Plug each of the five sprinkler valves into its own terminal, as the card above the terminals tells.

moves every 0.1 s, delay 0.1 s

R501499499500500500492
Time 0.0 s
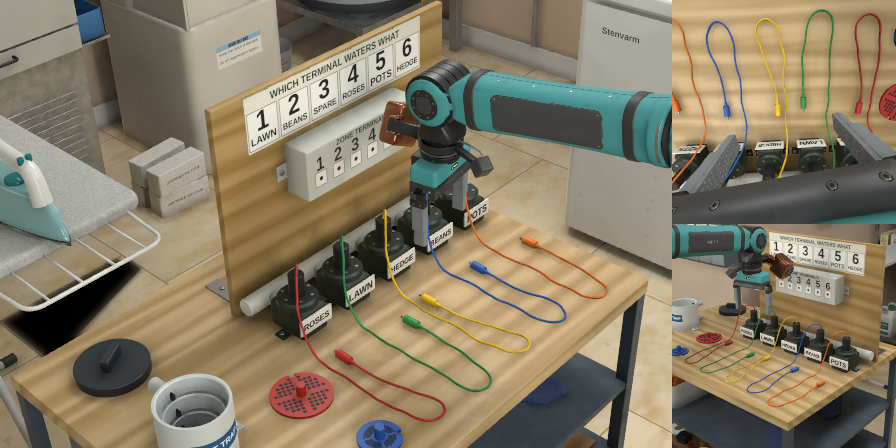C534 R532739604500600500444500417108

R502502499502500502500
R503508499504501505484
R505516500507502509500
R507523500510504513485
R508528500512504516500
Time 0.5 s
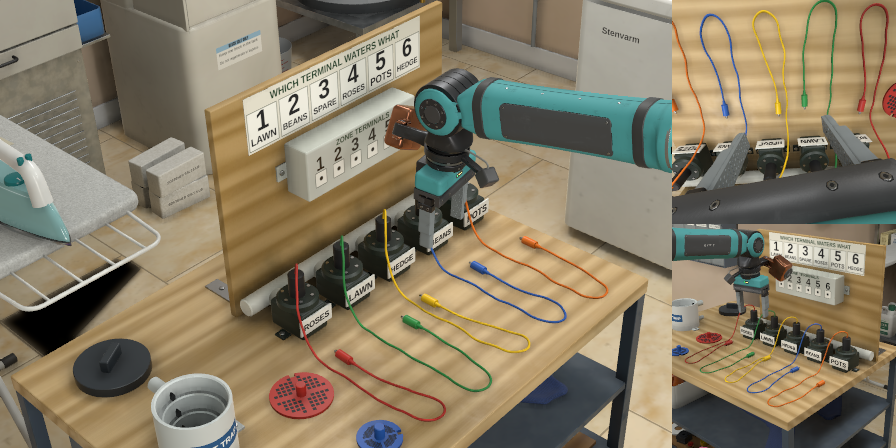C534 R533745605490599509442501419071

R507530500513505517485
R506531502513504518500
R504531503514504518484
R503532504514505518500
R501531505514505518485
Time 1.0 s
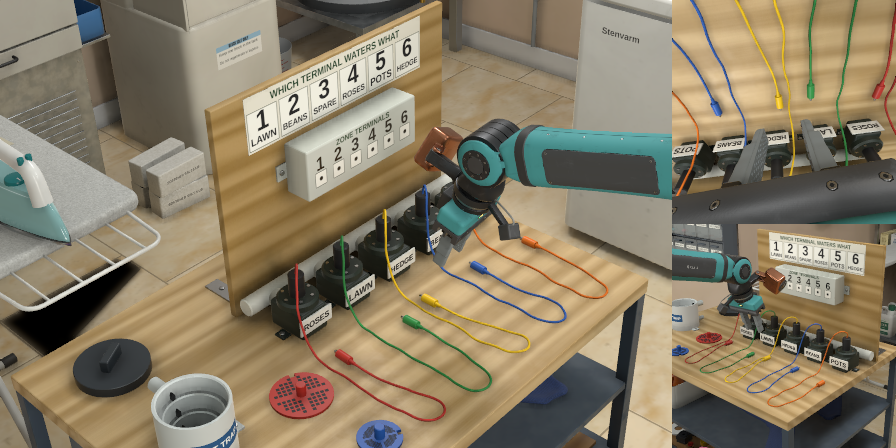C534 R535757605470592527437502423040

R499531506514505517500
R497530508514504517500
R496528508513504516500
R495525508511504515500
R494522506508503511500
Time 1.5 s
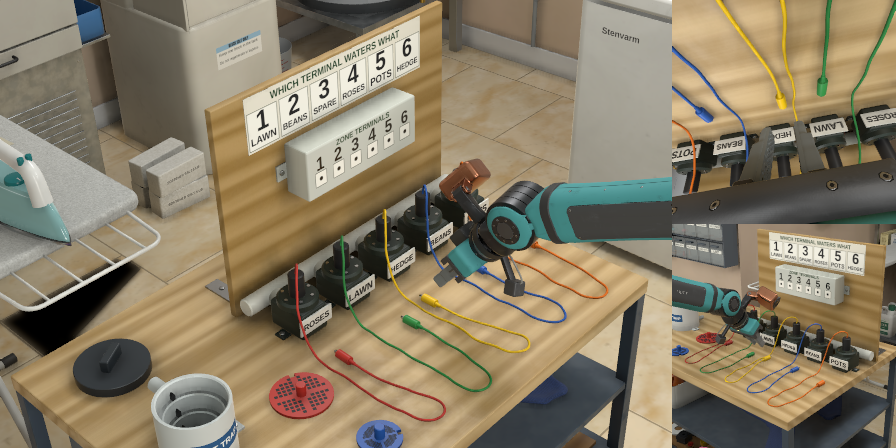C534 R534769609453575546431501427025

R493520506
R495516504502500503500
hold
hold
hold
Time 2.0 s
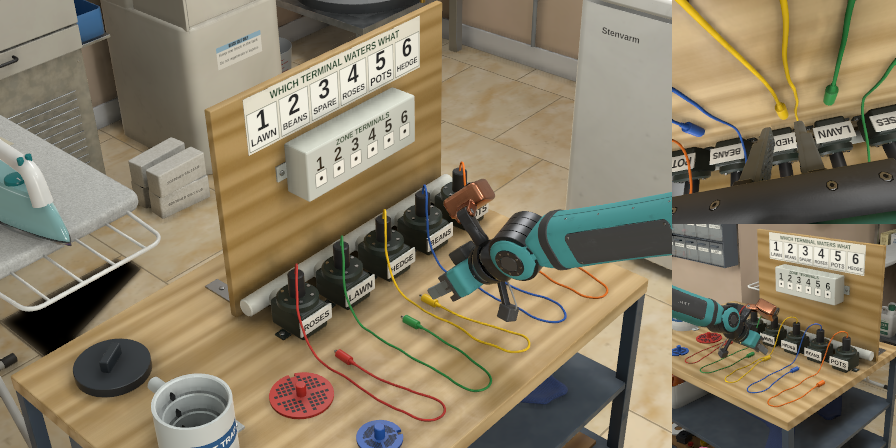C534 R532775611449571549431500428025

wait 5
R497505503
R494512506
R491518508
R492519508
R494515506
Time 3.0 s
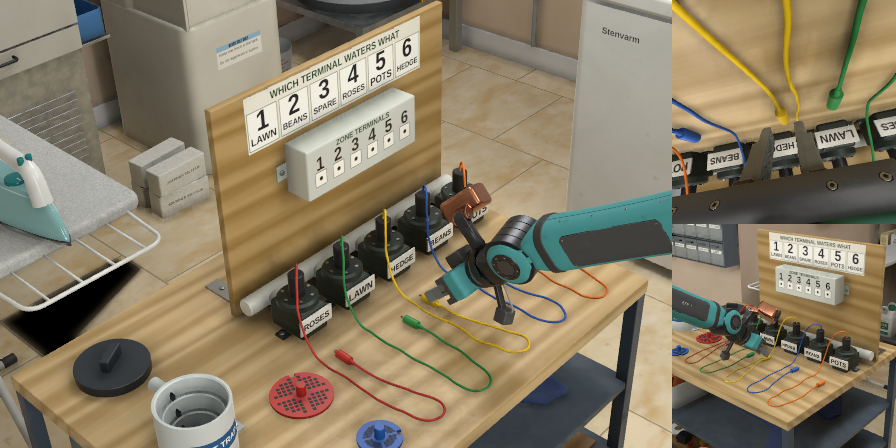C534 R529780613449571549431500428025

R496511504
hold
hold
hold
hold
